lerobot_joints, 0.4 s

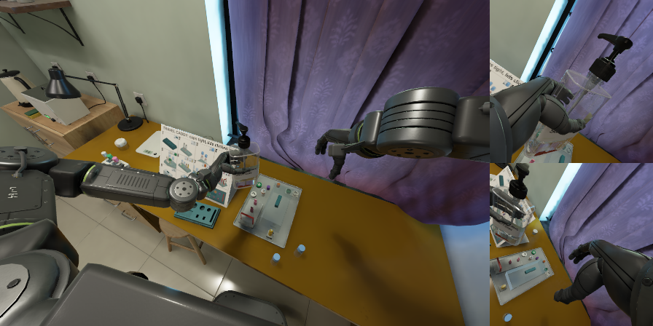R joints 124 47 -110 132 75 -65 73, 441 -98 1223, 0 0 -100, 96 30 0, 62, tips 12 2 104, 20 77 105, 6 76 105, -9 34 56, -18 33 50. L joints 74 65 -111 134 144 48 7, 469 104 1131, 42 -88 -24, -91 -42 -5, 43, tips 13 -14 105, 17 -71 107, 3 -69 106, -11 -69 102, -23 -70 92. Torso joints 863. Base. Head 14 49. Camera 130 20 1530, 64 16 -75, 25 -97 0
{"right_j1.pos": 123.9, "right_j2.pos": 47.1, "right_j3.pos": -110.0, "right_j4.pos": 131.8, "right_j5.pos": 74.9, "right_j6.pos": -65.0, "right_j7.pos": 72.9, "right_grip.pos": 77, "right_thumb_x.pos": 12.2, "right_thumb_y.pos": 1.6, "right_thumb_z.pos": 104.4, "right_index_x.pos": 19.7, "right_index_y.pos": 76.8, "right_index_z.pos": 105.4, "right_middle_x.pos": 5.6, "right_middle_y.pos": 76.4, "right_middle_z.pos": 104.9, "right_ring_x.pos": -8.7, "right_ring_y.pos": 33.6, "right_ring_z.pos": 55.5, "right_little_x.pos": -18.4, "right_little_y.pos": 32.8, "right_little_z.pos": 49.6, "left_j1.pos": 73.6, "left_j2.pos": 64.9, "left_j3.pos": -110.9, "left_j4.pos": 134.1, "left_j5.pos": 143.5, "left_j6.pos": 48.4, "left_j7.pos": 7.3, "left_grip.pos": 54, "left_thumb_x.pos": 13.5, "left_thumb_y.pos": -14.5, "left_thumb_z.pos": 104.6, "left_index_x.pos": 17.3, "left_index_y.pos": -71.1, "left_index_z.pos": 106.6, "left_middle_x.pos": 2.8, "left_middle_y.pos": -69.5, "left_middle_z.pos": 105.9, "left_ring_x.pos": -11.0, "left_ring_y.pos": -69.2, "left_ring_z.pos": 101.8, "left_little_x.pos": -23.4, "left_little_y.pos": -70.1, "left_little_z.pos": 91.8, "t1.pos": 862.6, "forward.pos": 0.0, "left.pos": 0.0, "turn_left.pos": 0.0, "pan.pos": 14.4, "tilt.pos": 48.6}

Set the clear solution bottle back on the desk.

{"right_j1.pos": 123.9, "right_j2.pos": 47.3, "right_j3.pos": -110.0, "right_j4.pos": 131.9, "right_j5.pos": 74.8, "right_j6.pos": -64.9, "right_j7.pos": 72.8, "right_grip.pos": 78, "right_thumb_x.pos": 12.0, "right_thumb_y.pos": 2.5, "right_thumb_z.pos": 104.4, "right_index_x.pos": 19.7, "right_index_y.pos": 77.0, "right_index_z.pos": 105.4, "right_middle_x.pos": 5.7, "right_middle_y.pos": 76.9, "right_middle_z.pos": 105.3, "right_ring_x.pos": -8.7, "right_ring_y.pos": 33.5, "right_ring_z.pos": 55.5, "right_little_x.pos": -17.8, "right_little_y.pos": 32.7, "right_little_z.pos": 49.3, "left_j1.pos": 73.7, "left_j2.pos": 64.8, "left_j3.pos": -110.9, "left_j4.pos": 134.2, "left_j5.pos": 143.6, "left_j6.pos": 48.4, "left_j7.pos": 7.2, "left_grip.pos": 36, "left_thumb_x.pos": 15.1, "left_thumb_y.pos": -46.8, "left_thumb_z.pos": 93.6, "left_index_x.pos": 17.4, "left_index_y.pos": -63.3, "left_index_z.pos": 107.1, "left_middle_x.pos": 3.6, "left_middle_y.pos": -53.3, "left_middle_z.pos": 102.6, "left_ring_x.pos": -10.6, "left_ring_y.pos": -65.0, "left_ring_z.pos": 101.4, "left_little_x.pos": -24.1, "left_little_y.pos": -69.5, "left_little_z.pos": 91.9, "t1.pos": 862.6, "forward.pos": 0.0, "left.pos": 0.1, "turn_left.pos": -4.4, "pan.pos": 14.2, "tilt.pos": 48.6}
